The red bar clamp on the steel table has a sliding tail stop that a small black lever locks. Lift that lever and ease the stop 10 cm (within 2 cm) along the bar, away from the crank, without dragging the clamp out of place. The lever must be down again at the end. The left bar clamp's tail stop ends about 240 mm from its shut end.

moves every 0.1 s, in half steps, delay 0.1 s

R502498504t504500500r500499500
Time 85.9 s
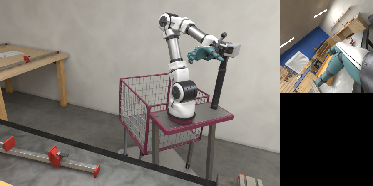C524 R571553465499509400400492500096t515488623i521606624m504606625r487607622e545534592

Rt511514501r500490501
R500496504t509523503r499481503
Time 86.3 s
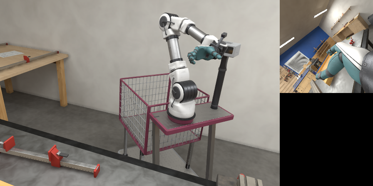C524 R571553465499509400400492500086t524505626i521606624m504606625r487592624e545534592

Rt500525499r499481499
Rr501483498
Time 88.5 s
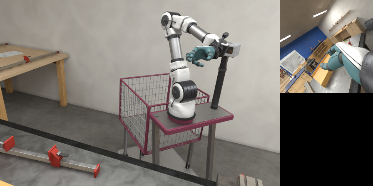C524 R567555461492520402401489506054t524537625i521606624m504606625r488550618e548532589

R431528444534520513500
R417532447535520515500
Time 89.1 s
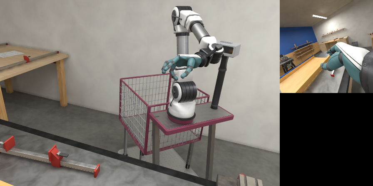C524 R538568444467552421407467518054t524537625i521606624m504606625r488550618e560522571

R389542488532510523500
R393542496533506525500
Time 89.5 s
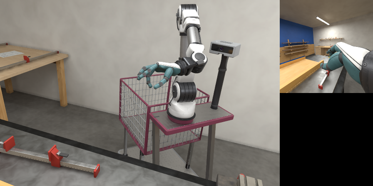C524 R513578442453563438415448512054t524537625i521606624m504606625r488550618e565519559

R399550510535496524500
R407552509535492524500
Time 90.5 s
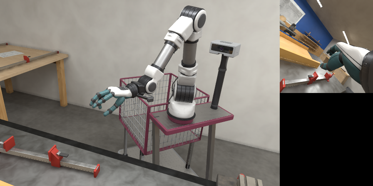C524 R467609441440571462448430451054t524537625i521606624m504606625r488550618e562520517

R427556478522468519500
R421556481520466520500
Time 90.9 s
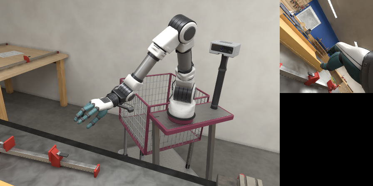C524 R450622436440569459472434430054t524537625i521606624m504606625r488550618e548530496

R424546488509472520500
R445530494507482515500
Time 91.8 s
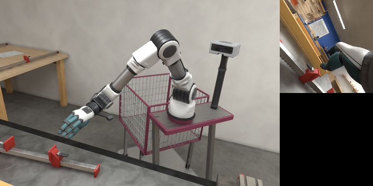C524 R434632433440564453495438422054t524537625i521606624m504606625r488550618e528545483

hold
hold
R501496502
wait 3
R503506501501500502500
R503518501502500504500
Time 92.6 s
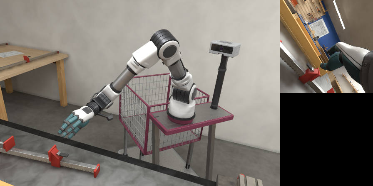C524 R434632433440564453495438422054t524537625i521606624m504606625r488550618e529545483

R504530498502502505500
R503538497503502507500
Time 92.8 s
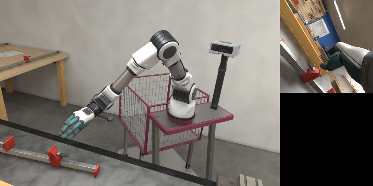C524 R434634433439564453495438422054t524537625i521606624m504606625r488550618e528547482

R503544492503502507500
R502546490503500507500
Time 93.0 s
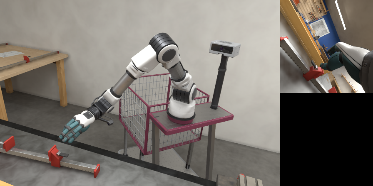C524 R434639432437563455496439421054t524537625i521606624m504606625r488550618e527549479

R502542484506500508500
R499536478505502506500
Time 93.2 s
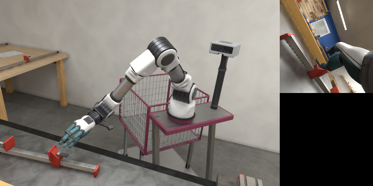C524 R434644431435562456498440420054t524537625i521606624m504606625r488550618e526553476

R497522473502502504500
R495512469
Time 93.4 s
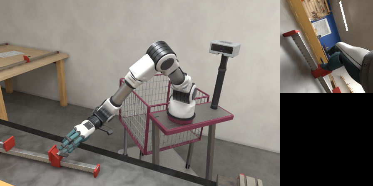C524 R434648429433561457499442419054t524537625i521606624m504606625r488550618e525557473

R493502470
R492498473498500496500
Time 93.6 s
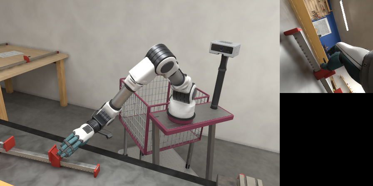C524 R433650425433561458499442419054t524537625i521606624m504606625r488550618e525559471

R493494484493500490500
R493494494491500484500
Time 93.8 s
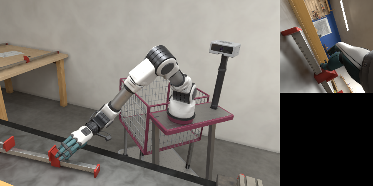C524 R432650422433561457498442419054t524537625i521606624m504606625r488550618e525560470

R496494500491500484500
R498494501492500486500
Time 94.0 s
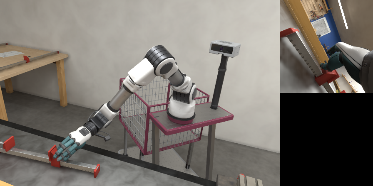C524 R432650421437564455495439421054t524537625i521606624m504606625r488550618e523560471

Rt501503499
R499498503498500496500t501507497
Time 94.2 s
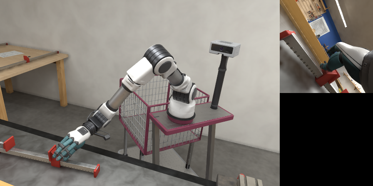C524 R432650420440565453491437423056t524535625i521606624m504606625r488550618e522559472

Rt501509496r501500501
R501498502t500510496
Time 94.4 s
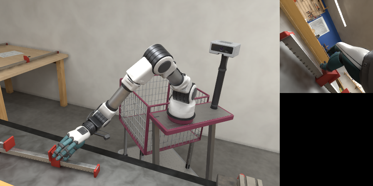C524 R432650421441566453491437423055t525536624i521606624m504606625r488550618e522559472

R501498502499500498500t500512494r501499501
R499496503496498486500t501514494r500498501
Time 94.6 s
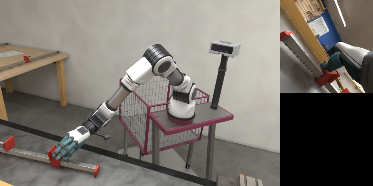C524 R432650421441565453491436423053t526538623i521606624m504606625r489551618e522559472

R498492501495498474500
R496492502494500468500
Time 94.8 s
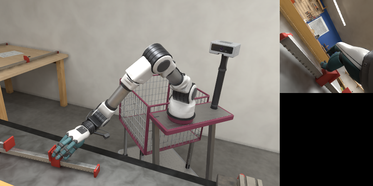C524 R431650421445568451488436424050t526541622i521606624m504606625r489551619e521559473

R496492502493500466500
R495494502492500464500t503510496r500499499
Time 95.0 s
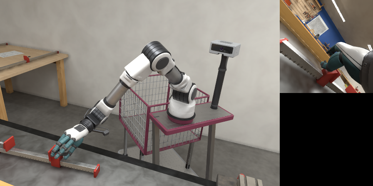C524 R431649421453572450480436426050t526541621i521606624m504606625r488551619e520557476

R495494502493500466500t505510496r499498499
R495494502493500466500t506510496r499497498
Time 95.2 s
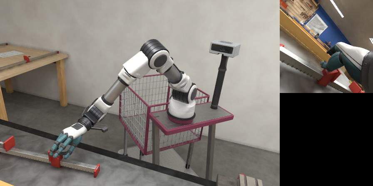C524 R431648421462576448473437428050t527542621i521606624m504606625r488552618e518555479

R495494502492500464500t505509496r500495499
R493492503492500464500t503509496r501494499
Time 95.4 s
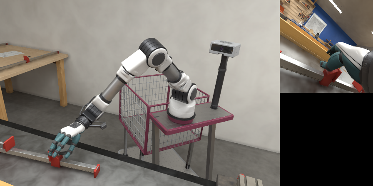C524 R431648421471579446466438429048t532543621i521606624m504606625r487552618e517555481

R493494503494500468500t497505499r502492499
R495498504495500480500
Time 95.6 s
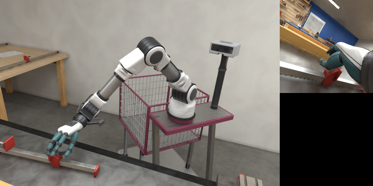C524 R431646421481580444458441431043t535548618i521606624m504606625r487550618e515554484

hold
hold
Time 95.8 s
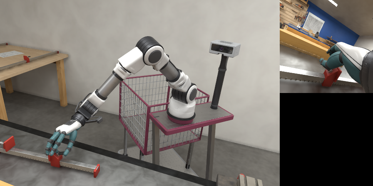C524 R430646421485580442455442432043t535548619i521606624m504606625r488549619e513554486

R501506502501500497500
hold
hold
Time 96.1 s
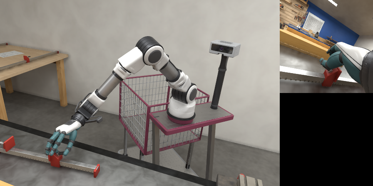C524 R430646421485580442455443431042t535549619i521606624m504606625r488549619e513554486

R507506501
R515506500
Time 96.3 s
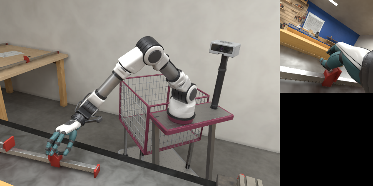C524 R430646421485581443455443431042t535549619i521606624m504606625r488549619e513554486

R531508495
R543508494t495500501r501502498
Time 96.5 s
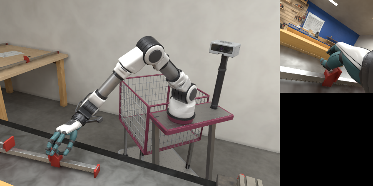C524 R431646421485581443455443431042t533550619i521606624m504606625r488549619e514553486

R553508491t495500501r501503498
R554506489t494499501r501503498
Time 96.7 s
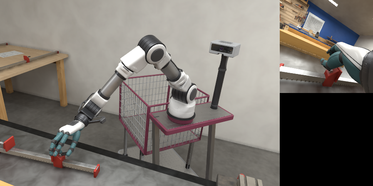C524 R435646420485581443455443431041t531550619i521606624m504606625r488550619e516552486

R558502487t499500500r500500499
R559502489t502500500r500497501
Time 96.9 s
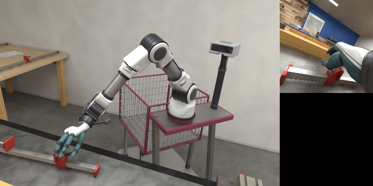C524 R441646419485581443455443431041t527550619i521606624m504606625r489553617e519550485

R547502492t503500500r499491500e526492488
R525502497r499491500
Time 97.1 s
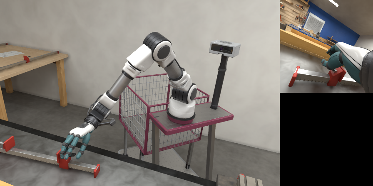C524 R446646417485581443455443431042t527550619i521606624m504606625r488556618e522548485

R511504500t501500500r500491500
Rr502490498
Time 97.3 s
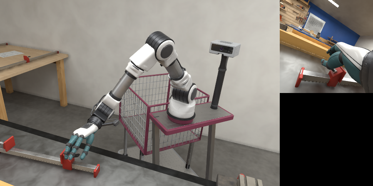C524 R449646416485580442455443431042t529549620i521606624m504606625r486554620e524547484

R501498502500500500500r504487495
Rr504485492
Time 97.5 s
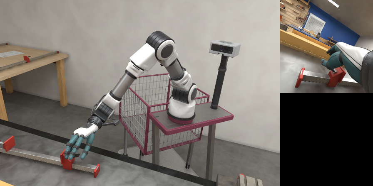C524 R449646417485580442455443431042t529549620i521606624m504606625r486553622e524547484

Rr503488492
Rr501492494
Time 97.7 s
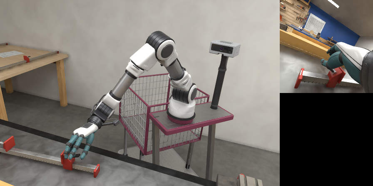C524 R449645416485580442456442431042t529549620i521606624m504606625r489550620e524547484

Rr499495495
Rr498498496
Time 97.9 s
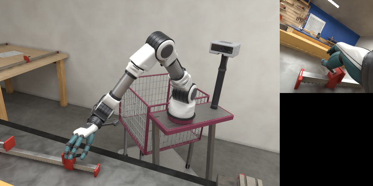C524 R449645416485580442456442431042t529549620i521606624m504606625r491548618e524547484

Rt496492504m500495500r499506501
R501498506t496474505m500481501r503512503
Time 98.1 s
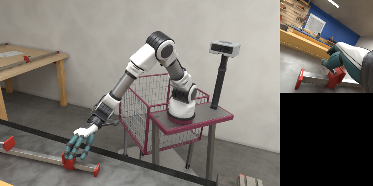C524 R449646416485580442456442431042t529549620i521606624m504606625r489550617e524547484

Rt497475504m500481501r504514504
Rt499480502m500483500r504514503
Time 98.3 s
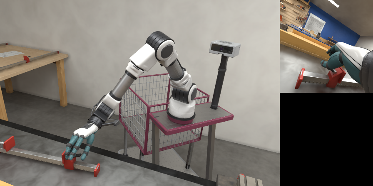C524 R449646416485580443455443431047t527540623i521606624m504599626r490555619e524547484

Rm500485499r501513501
Rm500485499r497512501
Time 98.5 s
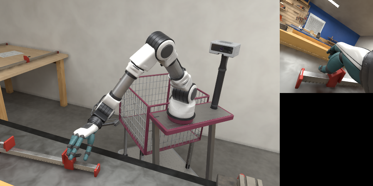C524 R449646416485580443455443431057t526524625i521606624m504586626r493564621e524547484

Rr495509500
Rr496505500
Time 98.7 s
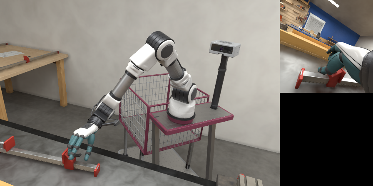C524 R449646416485580443455443431056t526520625i521606624m504577626r492572622e524547484

hold
hold
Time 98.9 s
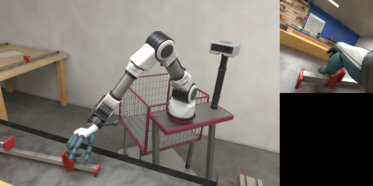C524 R449646416485580443455443431054t526520625i521606624m504572625r489577622e524547484

R496490515
R489486529
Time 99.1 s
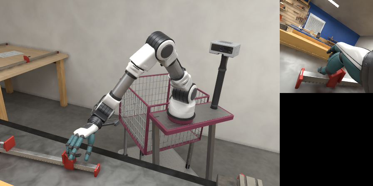C524 R449646417485580443455443431053t526520625i521606624m504571625r488577622e524547484

R476482539
R463482541
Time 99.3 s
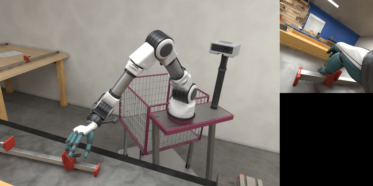C524 R447644420485580443455443431053t526520625i521606624m504571625r488577622e524546486

R453486537
R449494527
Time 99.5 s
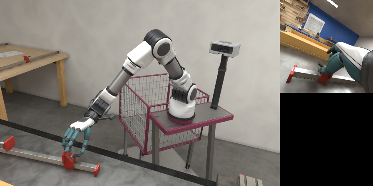C524 R443643424485580443455443431053t526520625i521606624m504571625r488577622e522546488

R454506521
R470516511
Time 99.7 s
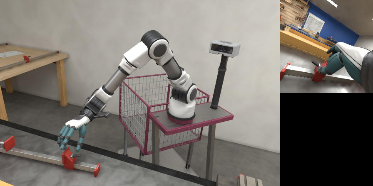C524 R437643427485581443455443431053t526520625i521606624m504571625r488577622e518547489

R487520506
R499520503
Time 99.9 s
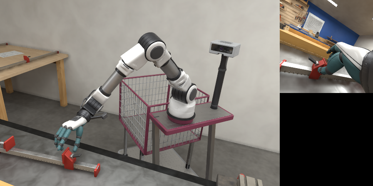C524 R434645427485581443455443431053t526520625i521606624m504571625r488577622e516550489

R509512500
R515504500
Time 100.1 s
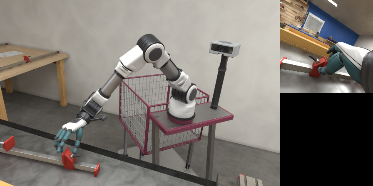C524 R435648427485581443455443431053t526520625i521606624m504571625r488577622e514551488

R519498498
R523496498
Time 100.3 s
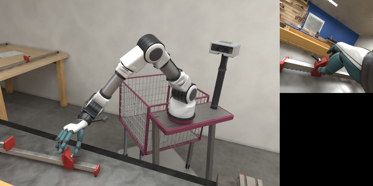C524 R436648427485580443455443431053t526520625i521606624m504571625r488577622e515551487

R524496496
R521496497
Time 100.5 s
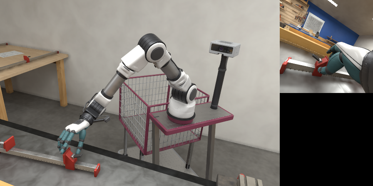C524 R438648427485580443455443432054t526520625i521606624m504572625r488577622e516551487

R513496499m501498500
Rm502497500
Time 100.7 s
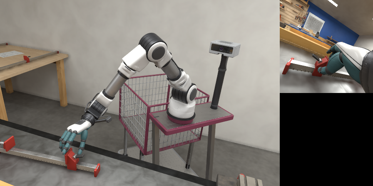C524 R440648426485580443455443432054t526520625i521606624m504572625r488577622e517550487

hold
hold
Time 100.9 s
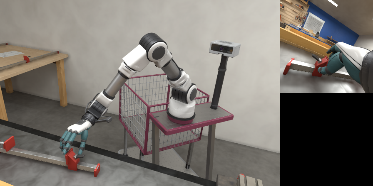C524 R440648426485580443455443432053t526520625i521606624m505571626r488577622e517550487

Rm500498499
hold
R507498501m499499498
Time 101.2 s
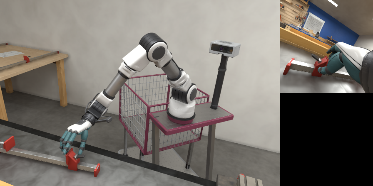C524 R440648426485580443455443432053t526520625i521606624m505571625r488577622e517550487

R515498500m498500499
R523496496
